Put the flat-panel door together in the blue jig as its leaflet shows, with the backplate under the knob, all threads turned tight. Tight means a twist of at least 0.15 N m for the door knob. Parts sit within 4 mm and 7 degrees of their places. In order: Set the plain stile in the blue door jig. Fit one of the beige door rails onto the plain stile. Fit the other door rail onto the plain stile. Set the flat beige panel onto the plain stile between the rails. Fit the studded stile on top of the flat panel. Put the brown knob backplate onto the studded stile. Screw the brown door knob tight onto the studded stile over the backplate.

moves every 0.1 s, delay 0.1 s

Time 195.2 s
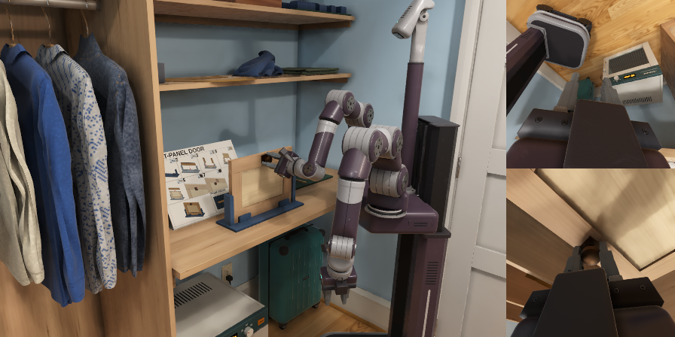C516 R511598627431500572457581460039e578542613 L558677505503594533400505494040e570557504

hold
R507500496
R516500486
R523499478
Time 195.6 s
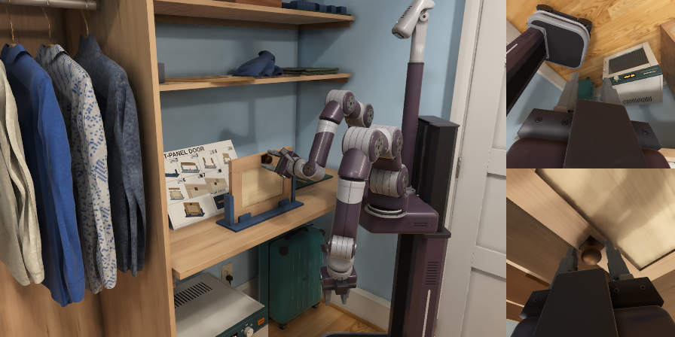C516 R512598626431500572457581460050e578542613 L558677505503595533400505494040e570557504

R526499475
R525499476
R525499477
R520500482
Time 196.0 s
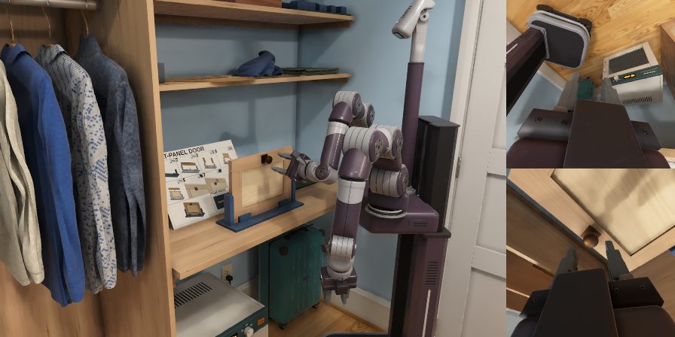C516 R522598616431500572458581460050e584543607 L558677505503594533400505494040e570557504

R510500491
hold
hold
hold
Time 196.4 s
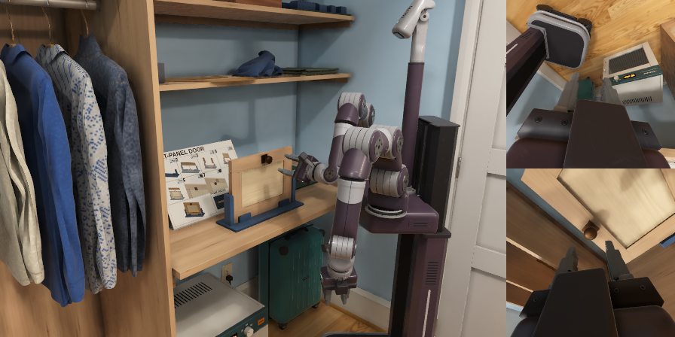C516 R526598611431500572458581460050e586544604 L558677505503594533400505494040e570557504

hold
hold
hold
hold
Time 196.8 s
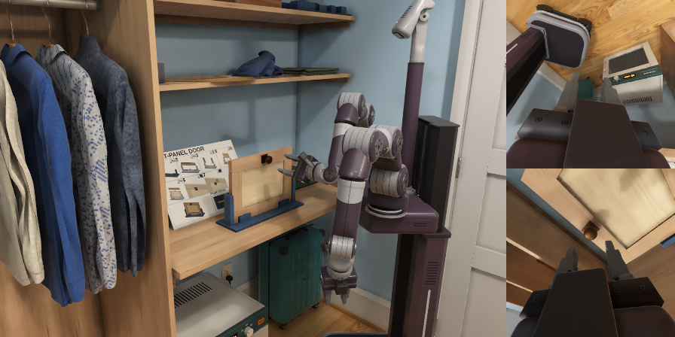C516 R526598611431500572457581460050e586544604 L558677505503594533400505494040e570557504

hold
hold
hold
hold
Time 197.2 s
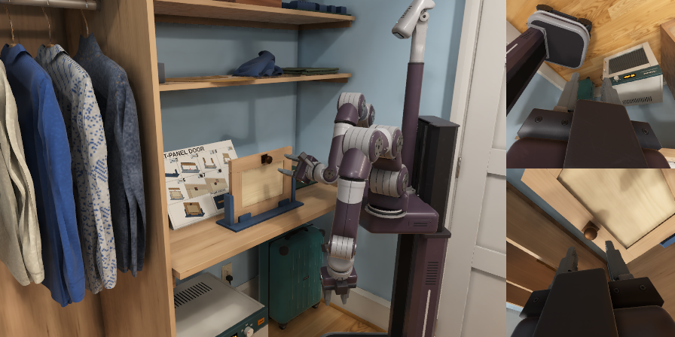C516 R526598611431500572457581460050e586544604 L558677505503594533400505494040e570557504

done
